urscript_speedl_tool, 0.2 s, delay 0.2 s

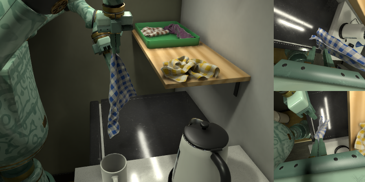R -76 256 758, -2 99 15, 98 -1 21, 2. L -105 373 862, 32 87 -37, 25 -46 -85, 26. Base. Camera 679, -1 48 87, 100 1 0

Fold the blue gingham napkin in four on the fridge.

speedl(in_tool([0.000, 0.000, 0.000, 0.00, 0.00, 0.00]), a=5) # right
rq_move(245) # right
speedl(in_tool([-0.004, -0.019, -0.021, 0.07, -0.09, -0.31]), a=5) # left
rq_move(188) # left
set_base([0.000, 0.000, 0.00])
